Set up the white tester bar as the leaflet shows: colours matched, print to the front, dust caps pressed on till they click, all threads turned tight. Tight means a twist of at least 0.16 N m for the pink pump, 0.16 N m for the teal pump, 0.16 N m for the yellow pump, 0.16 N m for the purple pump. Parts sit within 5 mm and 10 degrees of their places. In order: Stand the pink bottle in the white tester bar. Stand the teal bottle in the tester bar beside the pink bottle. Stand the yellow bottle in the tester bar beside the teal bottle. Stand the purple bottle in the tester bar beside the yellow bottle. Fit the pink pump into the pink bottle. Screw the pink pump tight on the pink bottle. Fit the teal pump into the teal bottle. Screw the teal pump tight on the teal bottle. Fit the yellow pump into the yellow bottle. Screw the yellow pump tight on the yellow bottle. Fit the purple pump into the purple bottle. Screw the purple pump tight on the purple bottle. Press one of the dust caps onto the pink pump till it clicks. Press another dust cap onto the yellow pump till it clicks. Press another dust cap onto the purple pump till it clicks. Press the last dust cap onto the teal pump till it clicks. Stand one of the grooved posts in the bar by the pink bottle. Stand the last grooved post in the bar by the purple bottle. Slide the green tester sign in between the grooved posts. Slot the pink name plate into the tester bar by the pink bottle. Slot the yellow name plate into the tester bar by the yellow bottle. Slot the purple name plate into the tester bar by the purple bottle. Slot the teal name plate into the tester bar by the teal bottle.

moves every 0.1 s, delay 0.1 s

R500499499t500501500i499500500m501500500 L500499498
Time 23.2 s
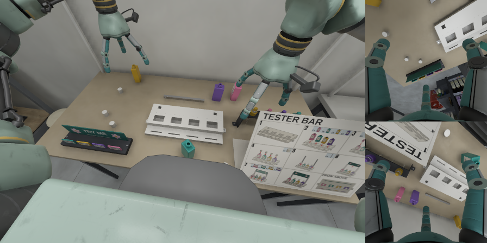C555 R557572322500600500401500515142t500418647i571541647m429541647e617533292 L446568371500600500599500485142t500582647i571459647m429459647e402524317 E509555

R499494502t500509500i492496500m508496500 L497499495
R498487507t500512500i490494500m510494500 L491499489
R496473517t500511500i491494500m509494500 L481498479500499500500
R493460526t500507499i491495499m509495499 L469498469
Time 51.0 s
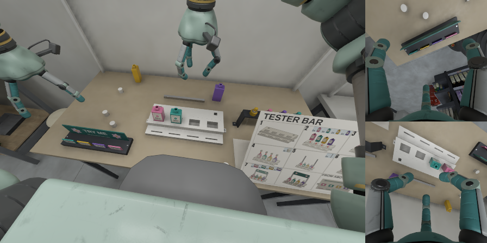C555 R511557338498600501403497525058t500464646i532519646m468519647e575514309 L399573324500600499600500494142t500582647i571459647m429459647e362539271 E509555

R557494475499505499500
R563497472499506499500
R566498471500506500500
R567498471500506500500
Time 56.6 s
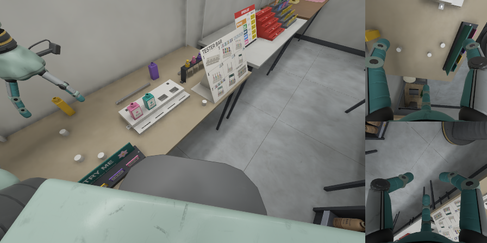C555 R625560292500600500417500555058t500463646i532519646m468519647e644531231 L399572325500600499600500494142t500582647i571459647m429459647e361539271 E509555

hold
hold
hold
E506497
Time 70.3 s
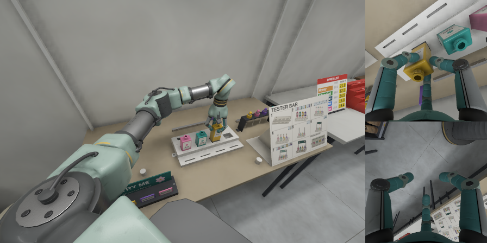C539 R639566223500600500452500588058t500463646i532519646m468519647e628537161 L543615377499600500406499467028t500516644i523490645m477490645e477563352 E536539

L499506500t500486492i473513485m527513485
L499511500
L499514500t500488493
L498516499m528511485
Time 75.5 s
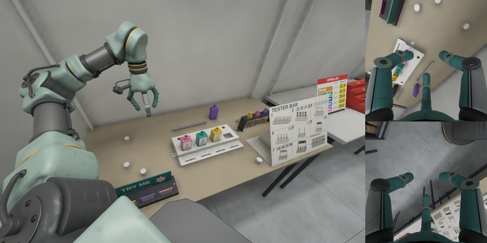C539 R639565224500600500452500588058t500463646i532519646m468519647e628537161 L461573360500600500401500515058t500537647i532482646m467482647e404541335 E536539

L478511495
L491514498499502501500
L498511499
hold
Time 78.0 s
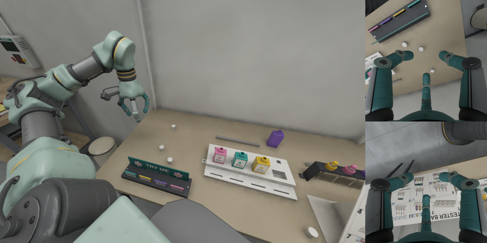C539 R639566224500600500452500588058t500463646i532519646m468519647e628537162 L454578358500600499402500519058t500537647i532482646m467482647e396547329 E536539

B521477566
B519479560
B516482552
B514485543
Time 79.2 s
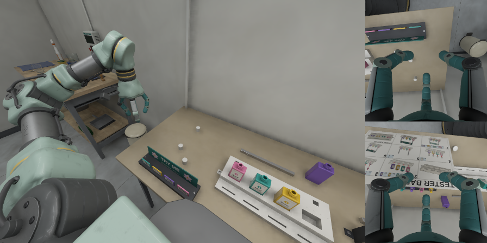C539 R639565224500600500452500588058t500463646i532519646m468519647e629537161 L454578358500600499402500519058t500537647i532482646m467482647e396547329 E536539

hold
hold
hold
E499500
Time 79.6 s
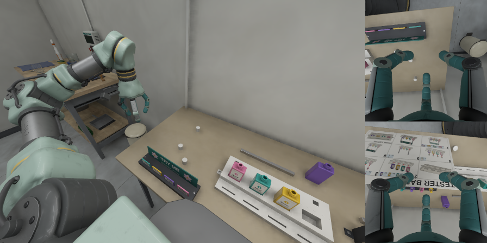C539 R639566224500600500452500588058t500463646i532519646m468519647e628537161 L454578358500600499402500519058t500537647i532482646m467482647e396546329 E536539

E485503
E457508
E422514
E391520
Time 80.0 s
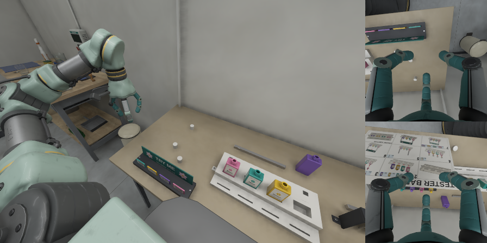C540 R639565237500600500444500583058t500463646i532519646m468519647e634537173 L442578354500600499400500510058t500537647i532482646m467482647e387546319 E531540

E373523
E371523
E385520
E415515
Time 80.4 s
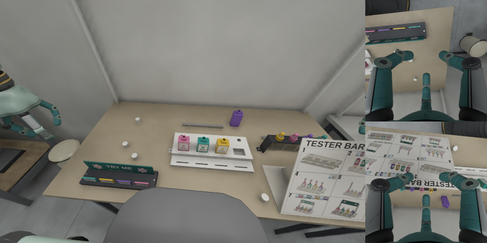C546 R617563304500600500410500544058t500463646i532519646m468519647e644535247 L388576309500600499409500460058t500537647i532482646m467482647e358544252 E501545

hold
hold
hold
hold
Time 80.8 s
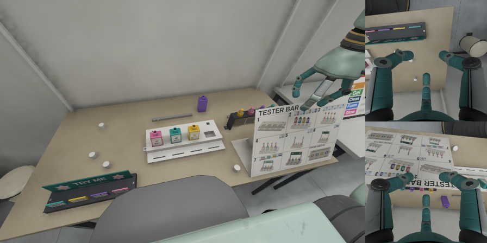C548 R597562329500600500403500523058t500463646i532519646m468519647e636534279 L373575282500600499420500440058t500537647i532482646m467482647e356543220 E488548

hold
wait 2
R494501506t500497500i501501500m498501500
R487504515501499500500
R476508529501498500500
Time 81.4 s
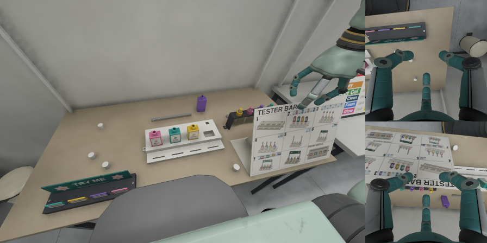C548 R595563331500600500403500523060t500462646i533519646m467519647e636533280 L372575282500600499420500440058t500537647i532482646m467482647e356543219 E488548

R466512540501496500500
R458515548502495500500
R454517552503494500500
R453517554504493500500
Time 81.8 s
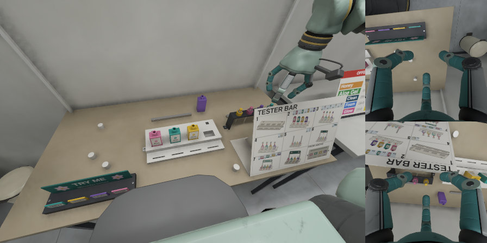C548 R583568346500600501402500518062t500461646i533520646m466520647e628530292 L372575282500600499420500440058t500537647i532482646m467482647e356543219 E488548

R453517554504493500500
R454516554504492500500
R454516554504492501500
R454516554504492501500
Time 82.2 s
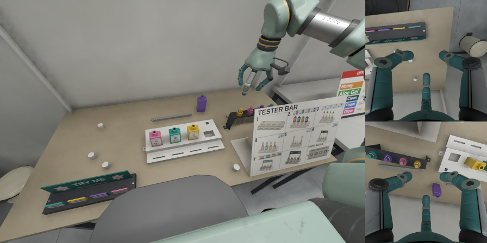C548 R565574366501600504400500508062t500461646i533520646m466520647e613528310 L373575282500600499420500440058t500537647i532482646m467482647e356543219 E488548

R454517554504492501500
R454517554504492500500
R456516554505492500500
R460514549504493500500
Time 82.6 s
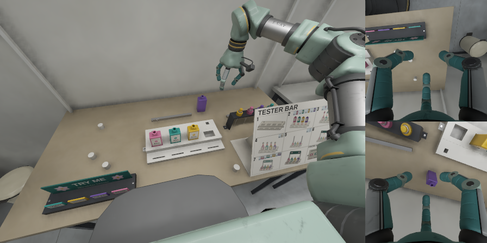C548 R548581387499600508400499498062t500461646i533520646m466520647e593530324 L373575281500600499420500440058t500537647i532482646m467482647e356543219 E488548

R466513542504494500500
R473515532503496500500
R481519524503497500500
R488524516503497500500
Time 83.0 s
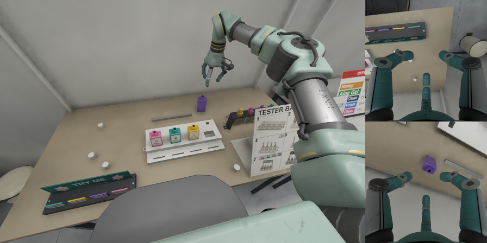C548 R535587402498599511400499491062t500461646i533520646m466520647e572534333 L373575281500600499420500440058t500537647i532482646m467482647e357543218 E488548

R493530510502497500500
R497540504502497501500
R500546501502497501500
R502541499
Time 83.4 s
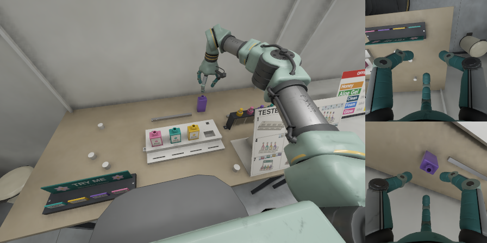C548 R532600406497599513401499487062t500461646i533520646m466520647e565542335 L373575281500600499420500440058t500537647i532482646m467482647e357543218 E488548

R502529499
R501515498
hold
R501500498
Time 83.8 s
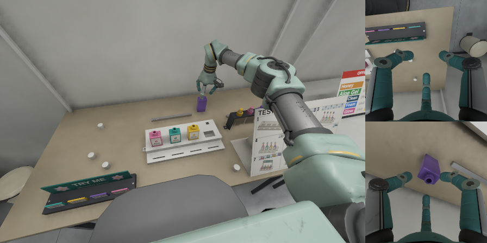C548 R532611406497599514401499486062t500461646i533520646m466520647e567549335 L373575281500600499420500440058t500537647i532482646m467482647e356543218 E488548

hold
hold
R502506499
R502514499
R502522499
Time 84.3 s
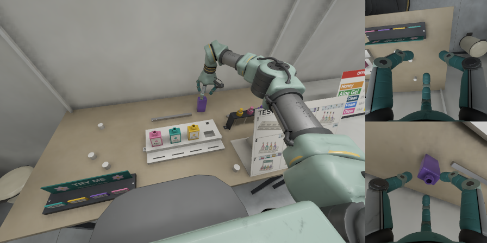C548 R532611406497599514401499486062t500461646i533520646m466520647e567550335 L373575281500600499420500440058t500537647i532482646m467482647e357543219 E488548

R501524499
R501521498
R501515498
hold
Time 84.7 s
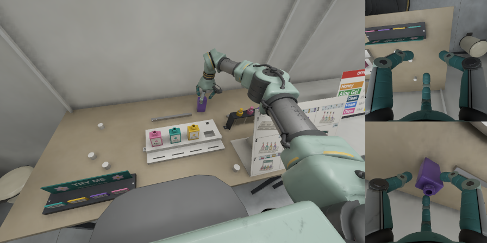C548 R532620406497599514401499486062t500461646i533520646m466520647e566555335 L373575281500600499420500440058t500537647i532482646m467482647e357543218 E488548

hold
hold
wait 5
Rt500504500i497498500m504497500
hold
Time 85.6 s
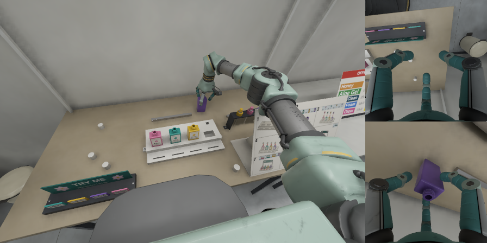C548 R532622406497599514401499486062t500461646i533520646m466520647e566556335 L373575281500600499420500440058t500537647i532482646m467482647e357543218 E488548

Rt500504500i497498500m504498500
Rt500504500i497498500m504498500
Rt500504500i497498500m504498500
Rt500504500i497498500m504498500
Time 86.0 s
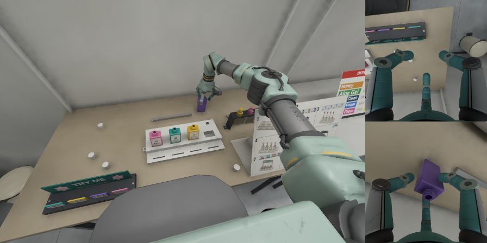C548 R532622406497599514401499486053t500466646i530517646m471517646e566556335 L373575281500600499420500440058t500537647i532482646m467482647e357543218 E488548

Rt500504500i497498500m504498500
Rt500504500i497498500m504498500
Rt500504500i497498500m504498500
Rt500504500i500500501m501499500
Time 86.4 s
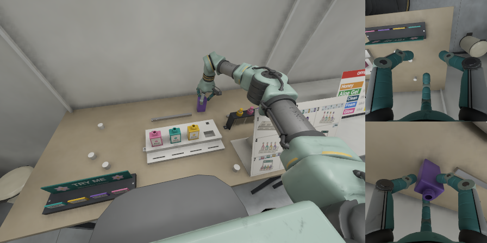C548 R532622406497599514401499486043t500471646i526515646m475514647e566556335 L373575281500600499420500440058t500537647i532482646m467482647e357543218 E488548

Rt500504500i501501500m499500500
Rt500503499i495497498m506497498
R501499498t500511496i482490493m517490493
Rt500519491i473485487m527485485
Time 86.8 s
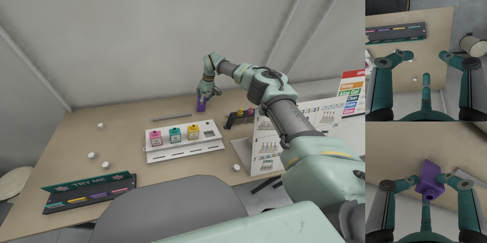C548 R532622406497599514401499486040t500475646i526515646m476514647e566556335 L373575281500600499420500440058t500537647i532482646m467482647e357543218 E488548

R501495498t500521489i472485484m528485483
R502489498t500520490i473486485
R502480497500495500500
R502474496500487500500t500513493i472489485m528488484
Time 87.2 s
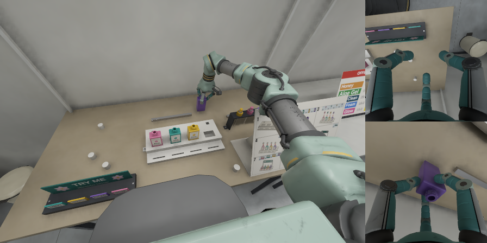C548 R532621406497599514401499486030t500482643i524511645m478509645e567555335 L373575281500600499420500440058t500537647i532482646m467482647e357543218 E488548

R501471494500479500500t500509495i471490485m529490484
R501471491500475500500
R502474488500472500500t500509496i471491485m530491484
R502478485500471500500m530492484
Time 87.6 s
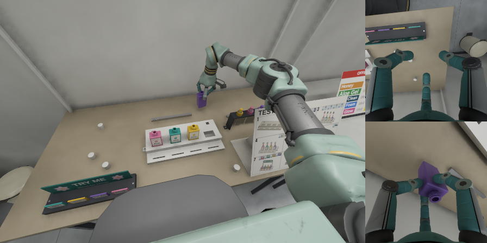C548 R532611405494599513407499464027t500484642i524510645m478508645e570550335 L373575281500600499420500440058t500537647i532482646m467482647e357543218 E488548

R502481483500470500500i470491485
R502484481499469500500m531492484
R502487478499466500500
R502490475499463500500t500508496i469491484m531493483
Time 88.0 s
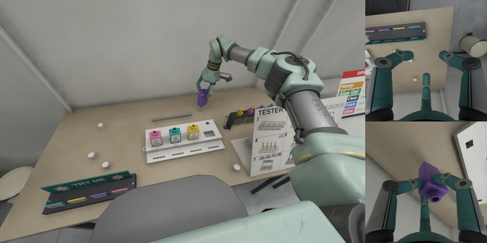C548 R532604399490599510427500432027t500484642i524510645m478508645e576545333 L373575281500600499420500440058t500537647i532482646m467482647e356543218 E488548

R503493473500460501500m532492483
R503495472500457501500
R503497471500454501500m532493482
R502498471500453500500t500507497i468492483
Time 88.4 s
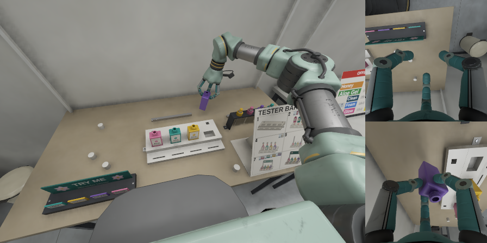C548 R533602390486599504469499405027t500484642i524510645m478508645e583542331 L373575281500600499420500440058t500537647i532482646m467482647e357543219 E488548

R501498470500452500500t500506497
R502499471499452500500i469493484m532493483
R502499470499452500500m532494483
R502499470500453500500t500505498
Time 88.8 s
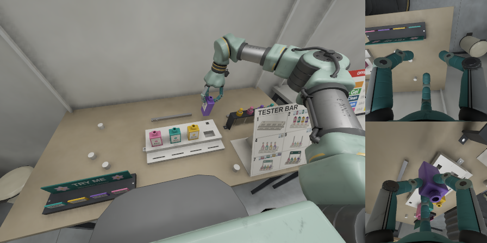C548 R533601379487599495529499404027t500484642i524510645m478509645e588540329 L373575281500600499420500440058t500537647i532482646m467482647e356543219 E488548

R501498469500453500500
R501498469500452500500
R501498468499452500500t500505498i468493484m532495483
R502499465499453500500t500504498
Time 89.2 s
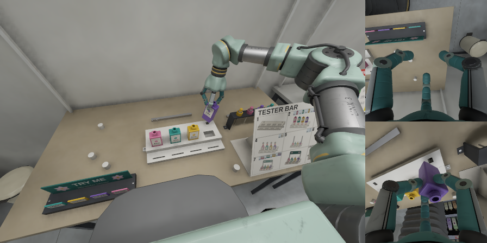C548 R533601368492599489579499439028t500484643i524510645m478509645e591537327 L373575281500600499420500440058t500537647i532482646m467482647e356543219 E488548

R502499464499455500500i468494484
R502500465500459500500
R501504472500466500500t500503499
R501512481500473500500m533496483
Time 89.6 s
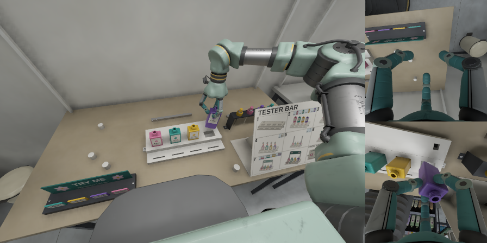C548 R534602355500599486600499492028t500484643i524510645m478509645e593534325 L373575281500600499420500440058t500537647i532482646m467482647e356543219 E488548

R501519490499481500500i468494484
R501522496499489500500t500503499
R501517499t500502499i468495484
hold
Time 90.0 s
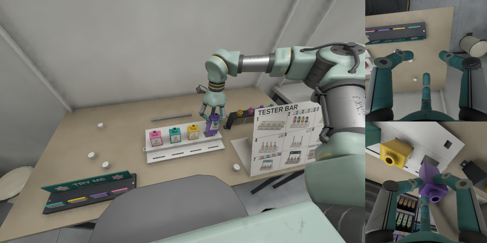C548 R534608350504599486598499520028t500484643i524510645m478509645e593536326 L373575281500600499420500440058t500537647i532482646m467482647e356543219 E488548

Rm533496482
hold
R501499499t500501499
Ri467495483
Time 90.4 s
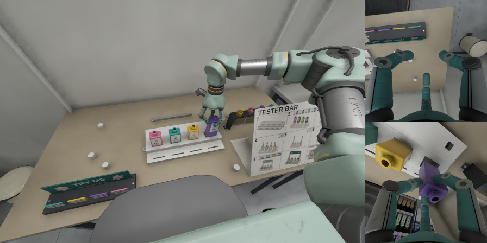C548 R534610350504599486598499521028t500484643i524511645m478509645e593537326 L373575281500600499420500440058t500537647i532482646m467482647e356543219 E488548

Rt500501500
Ri467496483
R501499500
hold
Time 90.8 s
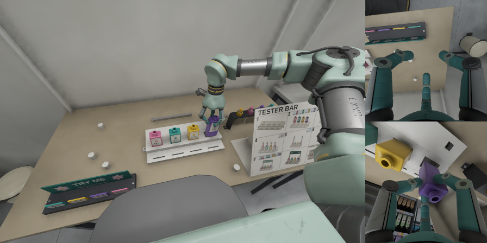C548 R534610350504599486598499521028t500483643i524511645m478509645e593538326 L373575281500600499420500440058t500537647i532482646m467482647e356543219 E488548

hold
hold
R498501498503499499500
R496502497506499497500
R494502496508499496500i467495483
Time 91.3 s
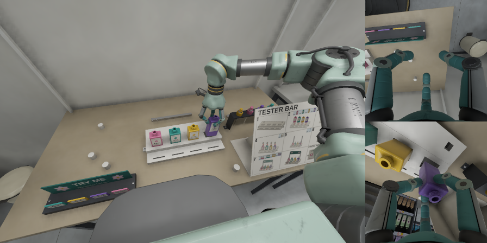C548 R534610350505599487598498521028t500483643i524511645m478509645e593538326 L373575281500600499420500440058t500537647i532482646m467482647e356543219 E488548

R495501496508499496500
R497500497
R499500498503500499500
R501499499
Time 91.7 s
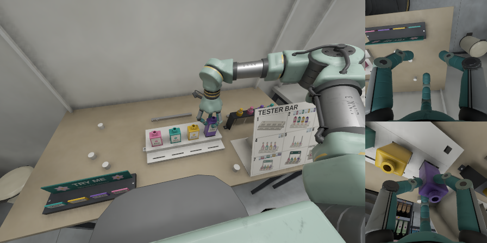C548 R532612350509599496597492522028t500483643i524511645m478509645e591537327 L373575281500600499420500440058t500537647i532482646m467482647e357543219 E488548

hold
hold
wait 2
R501500499500499499500
R501502499501499498500
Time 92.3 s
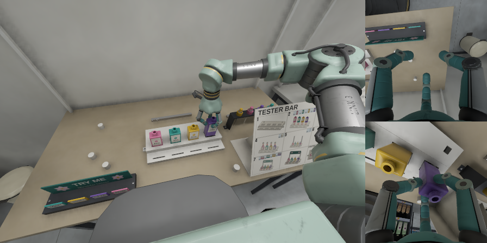C548 R532612350510600497597491522028t500483643i524511645m478509645e591537327 L373575281500600499420500440058t500537647i532482646m467482647e356543219 E488548

R501504499
R500507498
R501511499500499500500t500501500
R501515499
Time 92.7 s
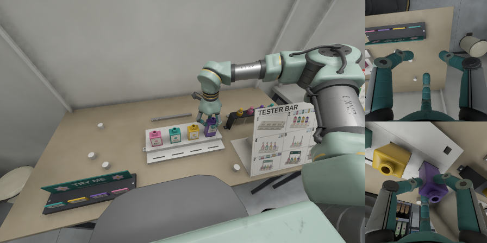C548 R532613350511599498597489522028t500483643i524511645m478509645e590537328 L373575281500600499420500440058t500537647i532482646m467482647e357543219 E488548

R501516499
R501515499
R501509499
hold
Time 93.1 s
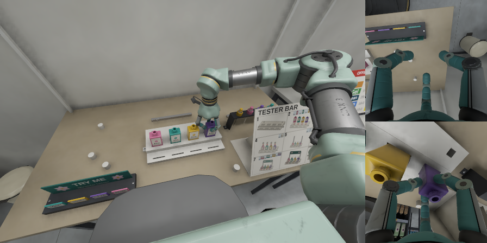C548 R532619349512599498597489523028t500483644i524511645m478509645e589541328 L373575281500600499420500440058t500537647i532482646m467482647e356543219 E488548

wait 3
Rt500500499i483495493m518496492
Rt500499500i499500500m501500500
Rt500499500i501501500m499501500
Rt500497500i502502500m498502500
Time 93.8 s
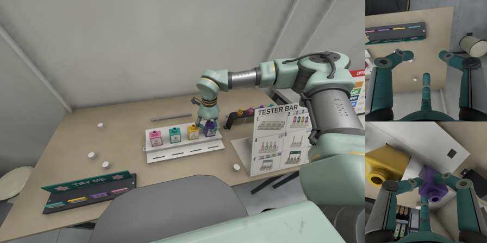C548 R532620350512599498597489523030t500482643i524511645m477509645e589541329 L373575281500600499420500440058t500537647i532482646m467482647e356543219 E488548

Rt500496500i502502500m498502500
Rt500488502i506505501m494505501
Rt500482503i509507501m492508501
Rt500480503i506505501m494506501
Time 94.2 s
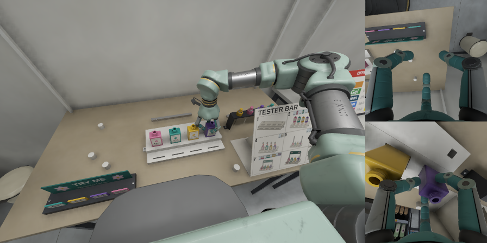C548 R532620350511599498597489523038t500478644i528514645m474511645e589541328 L373575281500600499420500440058t500537647i532482646m467482647e356543219 E488548

Rt500482502i501502500m497504500
Rt500484502i499500501
Rt500486501m500501500
Rt500487501i499500500
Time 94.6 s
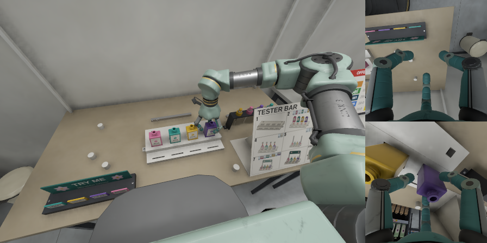C548 R532620350510599498597490523057t500464646i533518646m468517646e589541328 L372575281500600499420500440058t500537647i532482646m467482647e356543219 E488548

Rt500488501
hold
hold
R495494498t500489501
R495486498
